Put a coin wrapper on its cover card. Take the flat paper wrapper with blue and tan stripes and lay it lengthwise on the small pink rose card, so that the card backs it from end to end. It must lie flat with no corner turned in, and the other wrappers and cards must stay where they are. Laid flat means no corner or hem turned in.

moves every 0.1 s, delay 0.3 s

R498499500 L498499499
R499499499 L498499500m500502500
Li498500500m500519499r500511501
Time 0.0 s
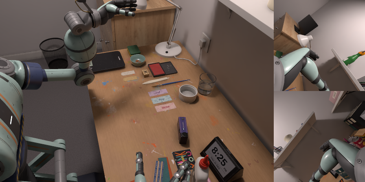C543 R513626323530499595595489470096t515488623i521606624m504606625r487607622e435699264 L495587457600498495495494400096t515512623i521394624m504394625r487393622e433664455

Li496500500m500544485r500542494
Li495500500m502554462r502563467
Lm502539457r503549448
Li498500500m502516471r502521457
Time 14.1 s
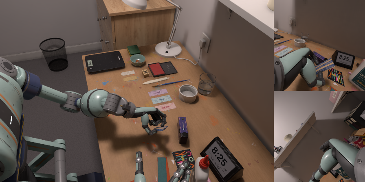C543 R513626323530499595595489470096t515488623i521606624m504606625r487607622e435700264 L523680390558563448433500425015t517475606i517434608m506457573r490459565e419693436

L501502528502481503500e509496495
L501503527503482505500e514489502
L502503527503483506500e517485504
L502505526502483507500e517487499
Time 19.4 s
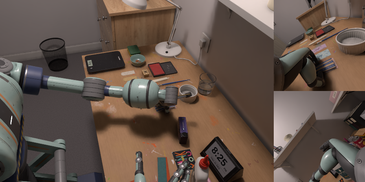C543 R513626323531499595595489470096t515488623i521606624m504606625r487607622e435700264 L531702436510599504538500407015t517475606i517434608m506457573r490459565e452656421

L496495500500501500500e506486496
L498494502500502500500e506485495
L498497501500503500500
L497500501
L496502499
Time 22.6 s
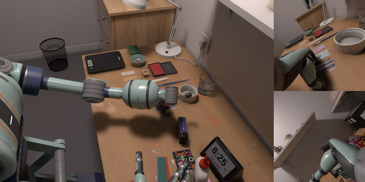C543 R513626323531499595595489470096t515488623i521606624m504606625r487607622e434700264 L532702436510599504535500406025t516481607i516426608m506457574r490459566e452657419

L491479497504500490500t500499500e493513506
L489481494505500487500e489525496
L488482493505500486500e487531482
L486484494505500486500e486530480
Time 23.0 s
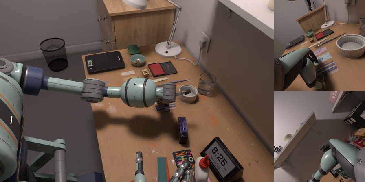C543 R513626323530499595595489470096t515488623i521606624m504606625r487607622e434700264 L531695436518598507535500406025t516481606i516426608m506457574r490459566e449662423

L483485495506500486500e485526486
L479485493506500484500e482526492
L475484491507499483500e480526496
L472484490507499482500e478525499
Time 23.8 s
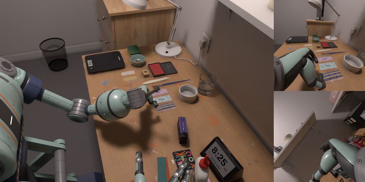C543 R513626323530499595595489470096t515488623i521606624m504606625r487607622e435700264 L514680430563574523534499406025t516481606i516426608m506457574r490459566e430690418

L483494493503500492500
L491497497
L497499499501500499500
hold
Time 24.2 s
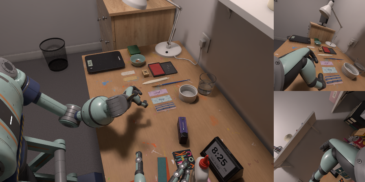C543 R513626323530499595595489470096t515488623i521606624m504606625r487607622e435700264 L506676427574562527535499406025t516481606i516426608m506457574r490459566e421697418

hold
hold
hold
hold
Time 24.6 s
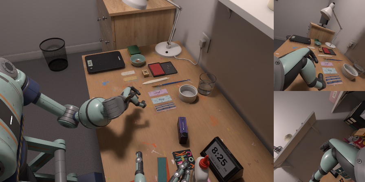C543 R513626323531499595595489470096t515488623i521606624m504606625r487607622e435700264 L506676427574561527535500406025t516481606i516426608m506457574r490459566e420697418

hold
hold
hold
hold
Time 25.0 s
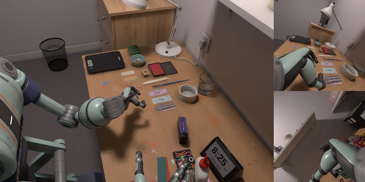C543 R513626323531499595595489470096t515488623i521606624m504606625r487607622e435700264 L506676427574561527535500406025t516481606i516426608m506457574r490459566e420697418

hold
hold
hold
hold
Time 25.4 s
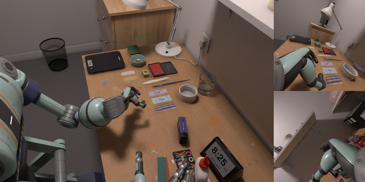C543 R513626323531499595595489470096t515488623i521606624m504606625r487607622e435700264 L506676427574561527535500406025t516481606i516426608m506457574r490459566e420697418

done
